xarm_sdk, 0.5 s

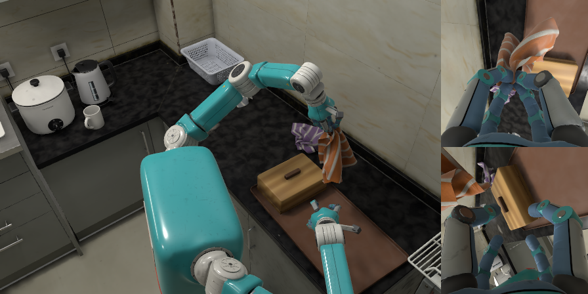R 428 -108 210, 34 75 -57, -85 -1 -52, 49, tips 0 -31 123, 31 0 123, 0 31 123, -32 0 123. L 506 46 421, 42 -7 -90, -46 -88 -15, 4, tips 0 6 122, 9 0 121, 0 -11 124, -7 0 122. Base. Camera -28 -786 1259, 15 71 -69, 96 -27 -7
right.set_servo_cartesian([427.8, -108.4, 210.0, -137.6, 39.2, -59.1])
right.set_gripper_position(331)
right.move_thumb(0.0, -31.3, 123.4)
right.move_index(31.4, 0.0, 123.1)
right.move_middle(0.0, 31.2, 123.1)
right.move_ring(-31.5, 0.0, 123.0)
left.set_servo_cartesian([505.7, 45.8, 420.6, -170.7, -23.7, -31.5])
left.set_gripper_position(24)
left.move_thumb(0.0, 6.2, 122.0)
left.move_index(8.6, 0.0, 120.8)
left.move_middle(0.0, -10.7, 124.4)
left.move_ring(-6.6, 0.0, 121.9)
base.move(0.0, 0.0, 0.0)

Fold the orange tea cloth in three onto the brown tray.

right.set_servo_cartesian([427.8, -108.4, 210.1, -137.6, 39.2, -59.1])
right.set_gripper_position(334)
right.move_thumb(0.0, -31.4, 123.4)
right.move_index(31.7, 0.0, 123.8)
right.move_middle(0.0, 31.6, 123.6)
right.move_ring(-32.0, 0.0, 123.5)
left.set_gripper_position(0)
left.move_thumb(0.0, -25.0, 92.9)
left.move_index(-30.3, 0.0, 79.0)
left.move_middle(0.0, 33.7, 73.0)
left.move_ring(33.1, 0.0, 76.0)
